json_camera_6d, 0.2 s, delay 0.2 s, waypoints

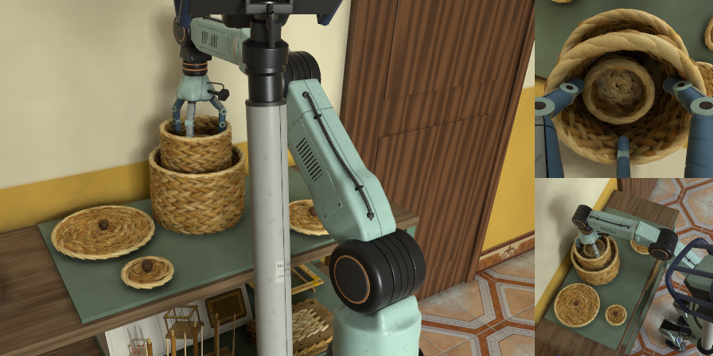R -176 -113 1338, -3 90 43, -92 15 -38, 113, tips 0 -64 147, 56 32 148, -56 31 148. Base. Camera 717, 4 -90 -43
{"arm": {"position": [-0.176, -0.113, 1.338], "rotation": [0.401, 0.407, -0.821, -0.915, 0.146, -0.375], "gripper": 0.113, "thumb": [0.000, -0.064, 0.147], "index": [0.056, 0.032, 0.148], "middle": [-0.056, 0.031, 0.148]}, "base": [0.000, 0.000, 0.000]}

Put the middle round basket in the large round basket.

{"arm": {"position": [-0.178, -0.047, 1.368], "rotation": [0.402, 0.409, -0.819, -0.915, 0.141, -0.378], "gripper": 0.142, "thumb": [0.000, -0.093, 0.137], "index": [0.079, 0.051, 0.136], "middle": [-0.081, 0.055, 0.134]}, "base": [0.000, 0.000, 0.000]}
